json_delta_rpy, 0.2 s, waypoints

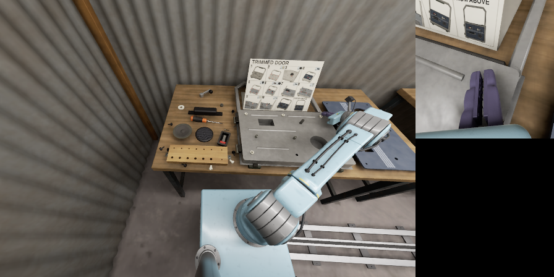R 591 -497 88, 78 41 -48, 46 -89 -1, 3. Base. Head 0 55. Camera 13 184 664, 57 0 -82, 0 -100 0

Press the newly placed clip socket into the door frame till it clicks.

{"arm": {"position": {"x": 0.0, "y": 1.0, "z": 17.1}, "rotation": {"roll": -0.4, "pitch": 0.3, "yaw": 0.1}, "grip": 0.09}}
